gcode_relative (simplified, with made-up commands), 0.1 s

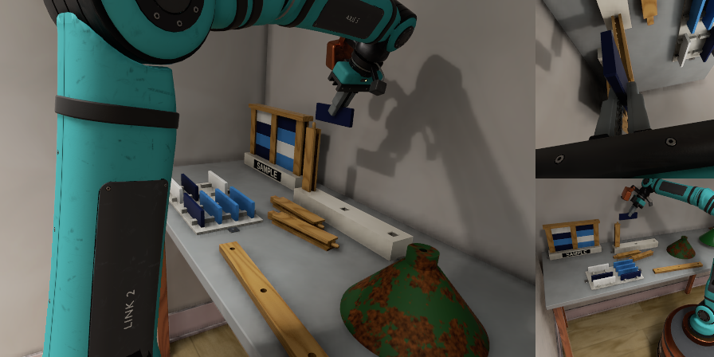R 737 76 278, 22 53 -82, -92 39 0, 8. Base. Camera -67 -318 371, 77 57 -30, 60 -80 5

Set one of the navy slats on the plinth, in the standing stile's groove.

G91 G1 X0.0 Y0.0 Z0.0 A0.0 B0.0 C0.0 S0.0
